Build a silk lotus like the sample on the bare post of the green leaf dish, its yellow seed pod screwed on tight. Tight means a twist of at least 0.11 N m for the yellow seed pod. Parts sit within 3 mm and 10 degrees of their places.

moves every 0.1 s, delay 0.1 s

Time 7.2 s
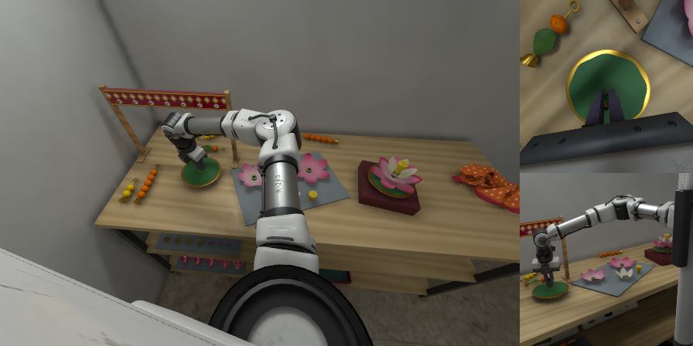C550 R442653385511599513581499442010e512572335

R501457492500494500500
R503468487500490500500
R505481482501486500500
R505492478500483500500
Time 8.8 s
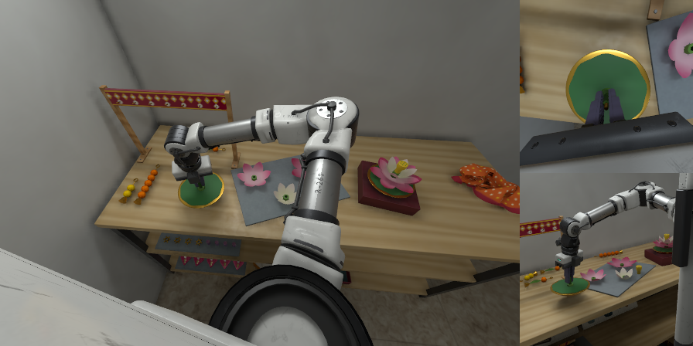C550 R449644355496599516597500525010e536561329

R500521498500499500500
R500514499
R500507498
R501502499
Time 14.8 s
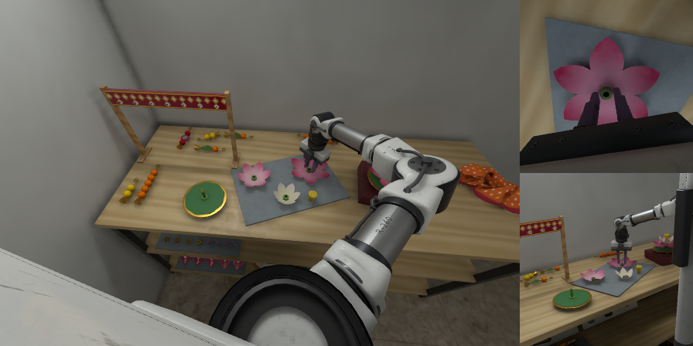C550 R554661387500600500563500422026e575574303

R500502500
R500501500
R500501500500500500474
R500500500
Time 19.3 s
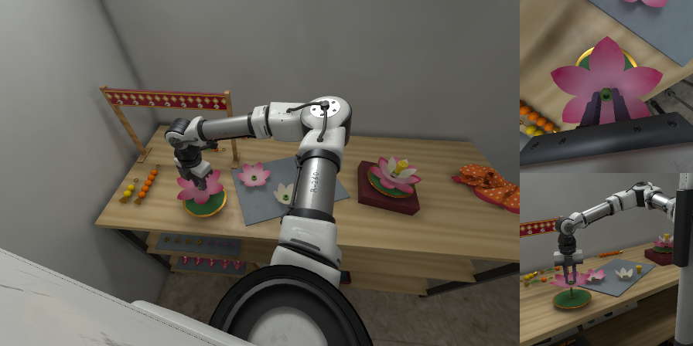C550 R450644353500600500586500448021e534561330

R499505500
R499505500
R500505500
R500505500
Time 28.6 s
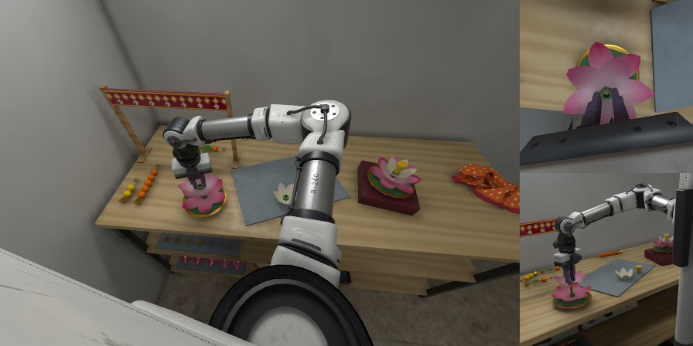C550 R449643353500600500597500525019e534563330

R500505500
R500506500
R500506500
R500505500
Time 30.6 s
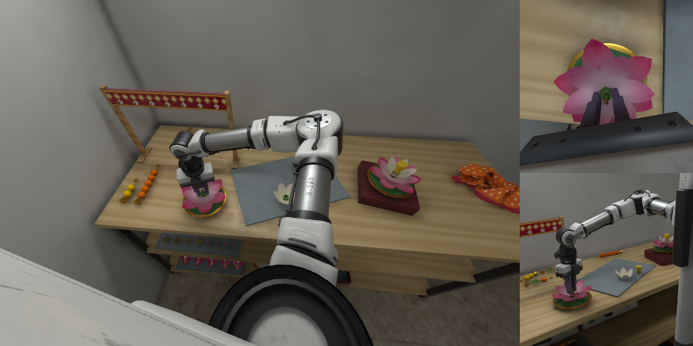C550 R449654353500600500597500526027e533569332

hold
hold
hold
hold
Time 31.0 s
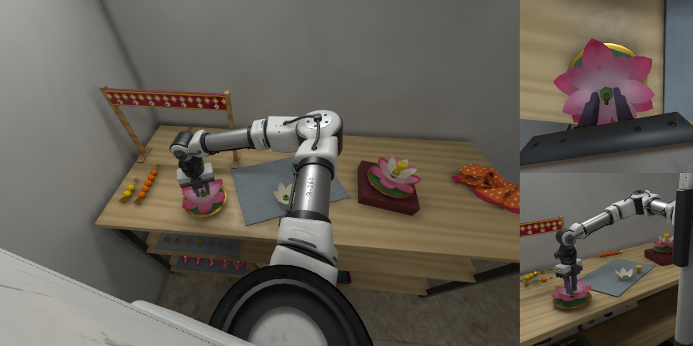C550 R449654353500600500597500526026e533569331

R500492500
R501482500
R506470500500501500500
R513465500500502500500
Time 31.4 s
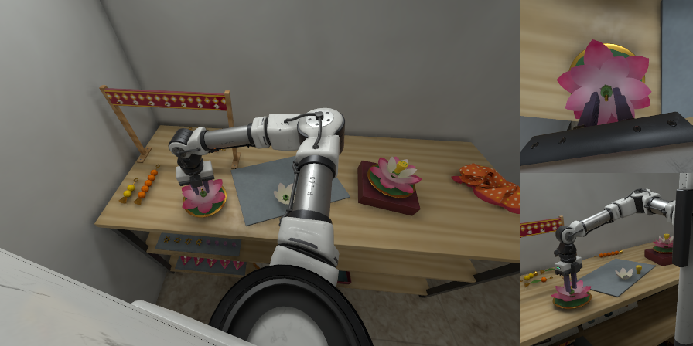C550 R449650353500600500597500526026e534567331

R529475500500504500500
R543491500500505500500
R550501501500506500500
R551504501499506500500e538494477
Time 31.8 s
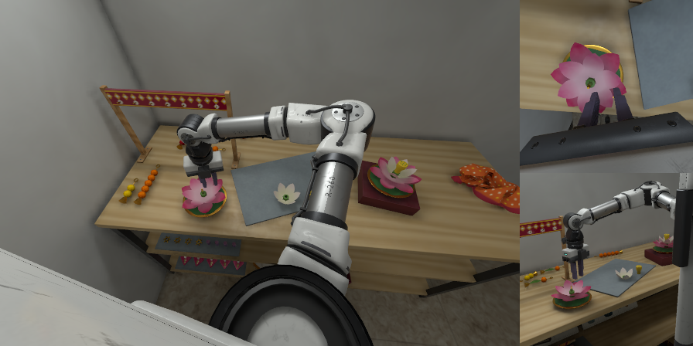C550 R461640353500600500598500521026e545560325

R551504501499506499500e538495475
R551503500500506499500e535497474
R551503500500506500500e533497472
R551504501500507500500
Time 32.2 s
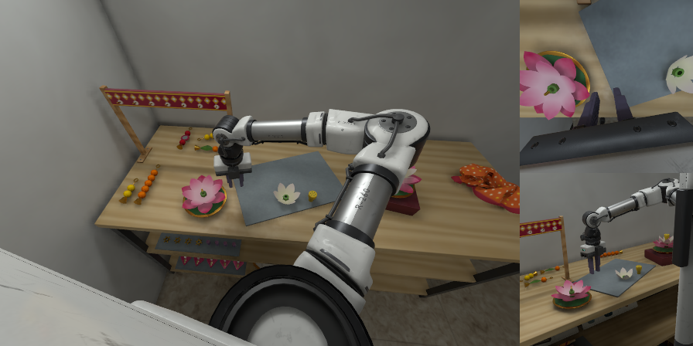C550 R483641353500600500599500512026e561559314

R550504501500507500500
R550503501500506500500
R551503501500506500500
R550505501500506499500
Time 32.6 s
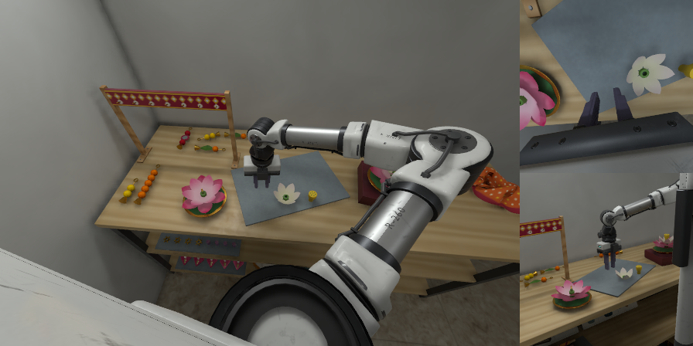C550 R506643353500600500600500502026e575558300

R543511500500505499500
R533517500500504500500
R519517500
R507514500
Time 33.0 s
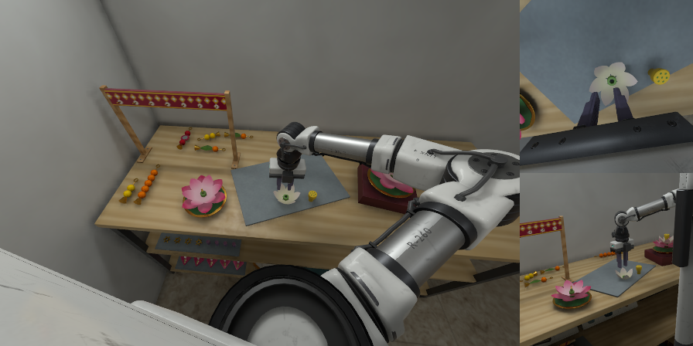C550 R524647353500600500600500494026e582560290

R501507500
R500502500
hold
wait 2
R500507500
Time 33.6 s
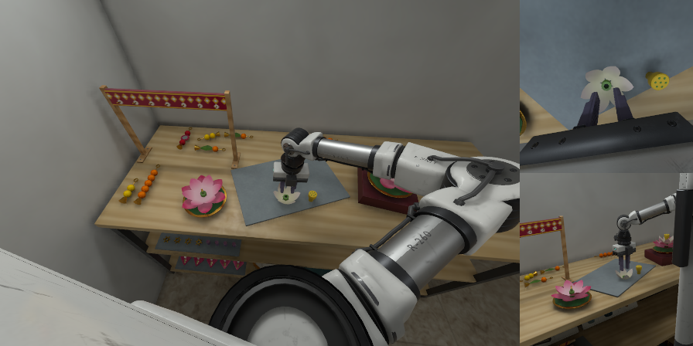C550 R526651353500600500600500494026e583562289

R500514500
R500517500
R500517500
R500514501
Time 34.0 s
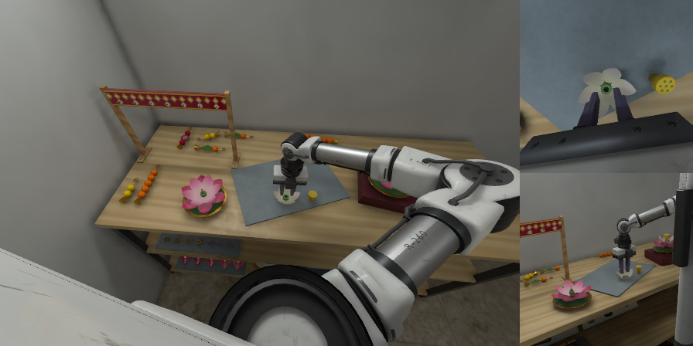C550 R526656353500600500600500494026e583564290

R500509500
R500505500
R500502500
R500501500
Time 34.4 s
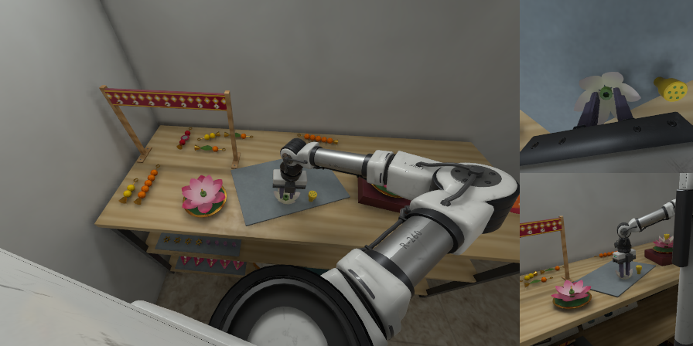C550 R526661353500600500600500494026e583567291

R500501500500501500474
hold
hold
hold
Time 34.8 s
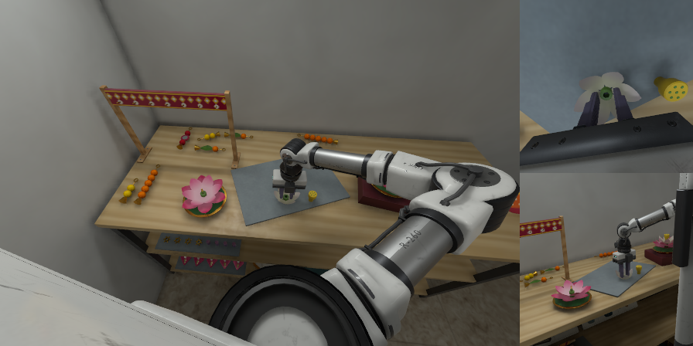C550 R526661353500600500600500493024e583567291

hold
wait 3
R500492500
R500481500
R499466500
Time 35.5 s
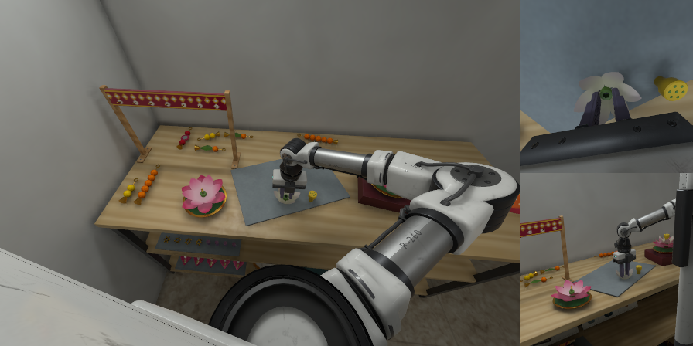C550 R526659353500600500600500493022e583566291

R495456500
R482458499499501500500
R468467499499502500500
R456481500500503499500
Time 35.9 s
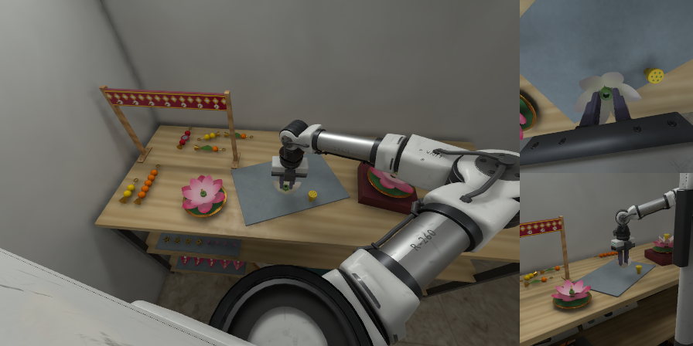C550 R523643353500600500600500492022e582557290

R449494500500503500500
R447500500500504500500
R447500500500504500500
R447500499500504501500
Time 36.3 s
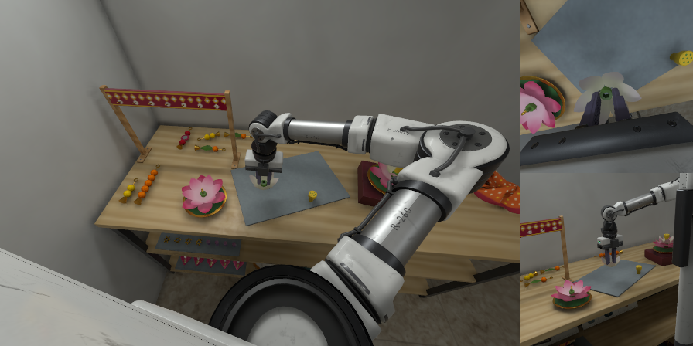C550 R502638353501600500599499487022e572554302

R447500499500504501500
R448500499500503500500
R448500500500503500500
R447500500500504501500
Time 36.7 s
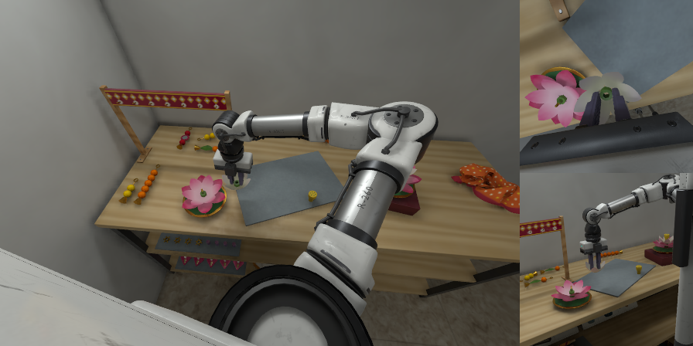C550 R479638353501600499598499482022e557555316

R448501499500504501500
R452503499501503500500
R459506500501503500500
R474509500
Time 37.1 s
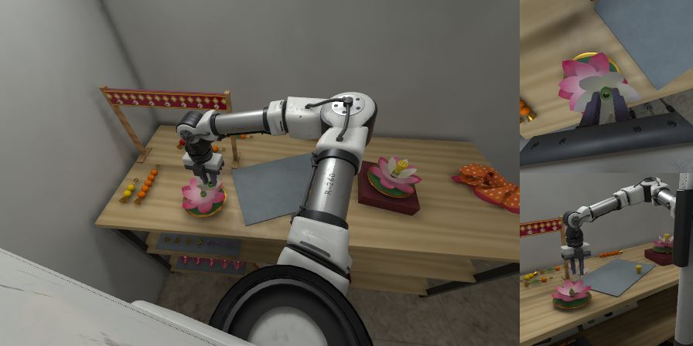C550 R456639353501600499597499476022e539557327

R489510500
R497507500
hold
hold
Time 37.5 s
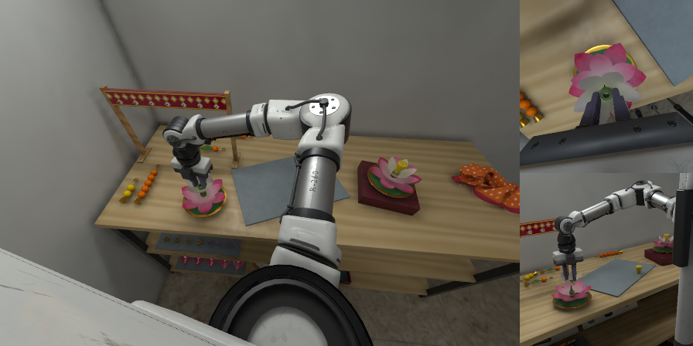C550 R449642353501600500597499474022e533559330

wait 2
R500501500
R500502500
R500504500
R500505500
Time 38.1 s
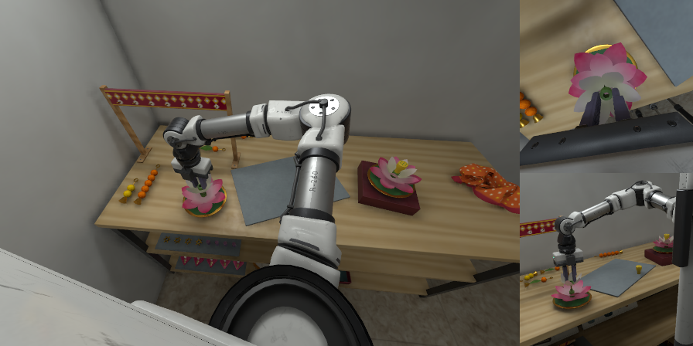C550 R449643353501600500597499475022e533560330

R500506500
R500505500
R500505500
R500506500
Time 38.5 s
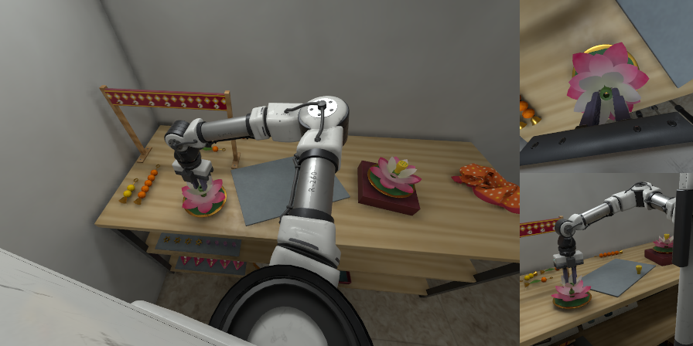C550 R449645353501600500597499475022e533561330

R500506500
R500505500
R500505500
R500506500
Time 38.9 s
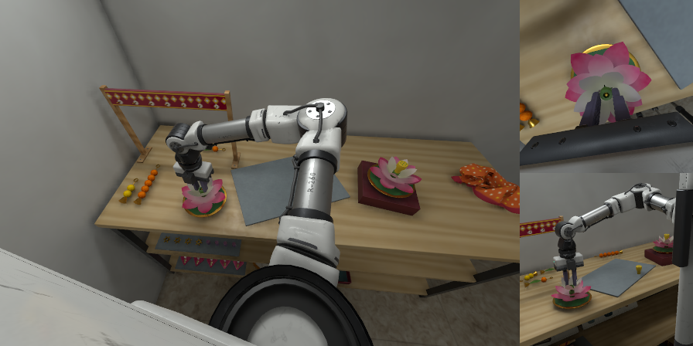C550 R449647353501600500597499475022e532562331

R500506500
R500505500
R500503500500500500515
R500502500500500500504
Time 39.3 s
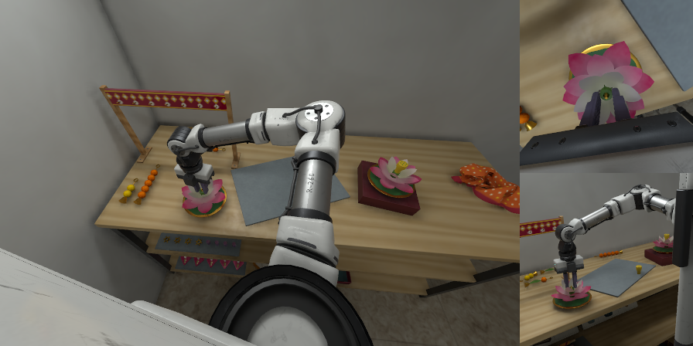C550 R449650353501600500597499475022e532564331

hold
hold
hold
hold
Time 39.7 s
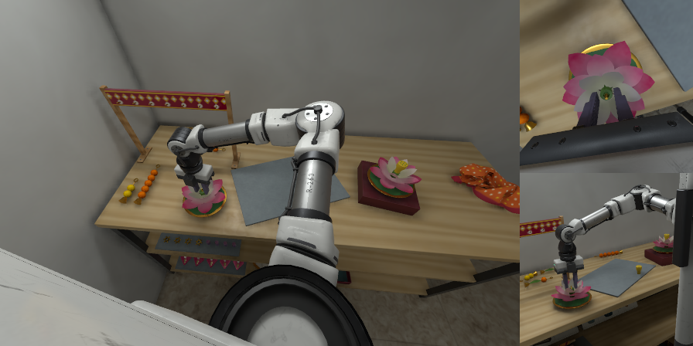C550 R449650353501600500597499475032e532564331

hold
hold
hold
hold
R500491500
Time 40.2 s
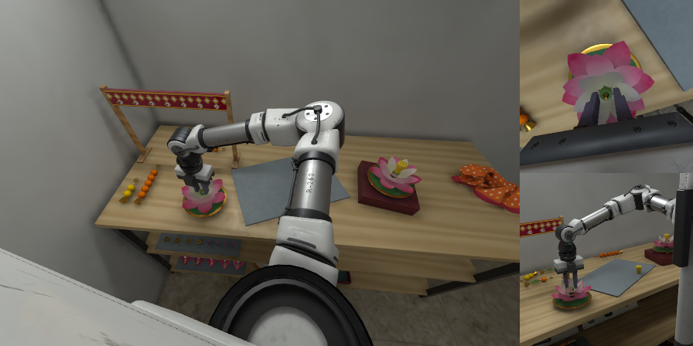C550 R449650353501600500597499475025e532564331

R502480500500500500519
R511469500
R522466500
R537478500
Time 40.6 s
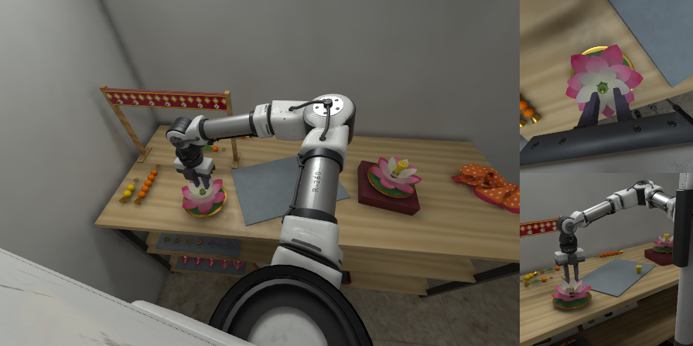C550 R453640353501600500597499475028e535559329

R550494499
R556502499
R556503500
R556502500
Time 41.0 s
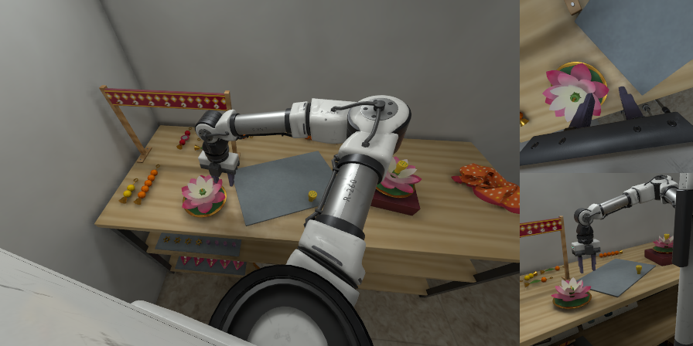C550 R474637352501600500597499475044e552555320

R556502499
R556503499
R556503499
R556502500500499500500
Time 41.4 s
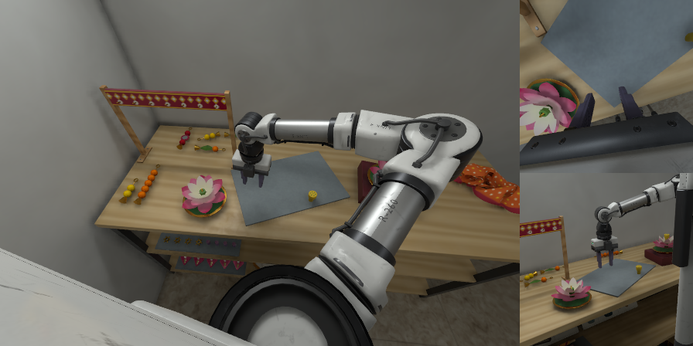C550 R498638352500600500597500475044e569555306

R555502500
R555502499
R556503499
R556503500e516499469
